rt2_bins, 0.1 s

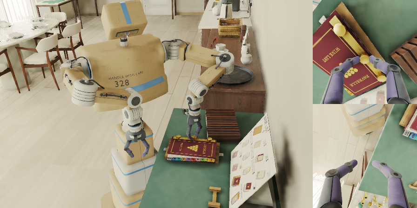R 331 -103 136, 0 0 -100, 39 92 0, 36, tips 0 -27 146, 0 26 147. L 274 252 75, 0 -1 -100, -26 97 -1, 19, tips 0 17 146, 0 -18 146. Base. Camera 1366 -468 1007, -79 37 -48, 45 89 -6

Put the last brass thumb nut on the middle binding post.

0 128 128 128 128 128 128 182 128 128 128 128 128 128 128 128 128 128 128 87 248 128 128 128 128 128 128 128 128 128
